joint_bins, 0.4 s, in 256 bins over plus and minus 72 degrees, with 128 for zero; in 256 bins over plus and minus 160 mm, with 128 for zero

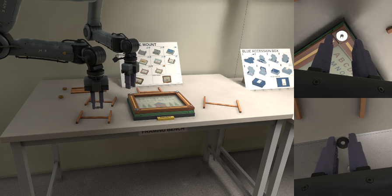R joints -26 15 -33 118 49 -87 47, 221 -170 98, 0 0 -100, 87 50 0, 21. L joints -22 13 -30 115 13 -89 5, 254 129 97, 0 0 -100, 26 97 0, 34. Torso joints 638. Base. Camera 670 -952 485, -27 89 -37, 95 30 3

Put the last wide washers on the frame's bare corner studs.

128 128 128 128 128 128 128 31 128 128 128 128 128 128 128 91 128 118 122 139
